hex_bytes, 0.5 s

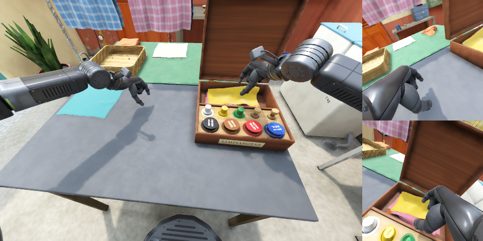R 227 327 446, -26 95 17, 11 -14 98, 32, tips 15 15 124, 15 80 125, 6 44 74, -10 40 66, -21 39 60. L -171 414 488, 35 94 -4, -24 5 -97, 36, tips 15 -12 124, 15 -82 126, 6 -43 74, -10 -40 66, -21 -39 59. Base. Head 5 42. Camera 1285, -1 76 65, 100 2 0

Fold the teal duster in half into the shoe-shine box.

8217FE801800800800AB58008008008008008008008008008008008008008008007E48087FB8008008009F38008008008008008008008008008008008008008008007F0CE77F9800800
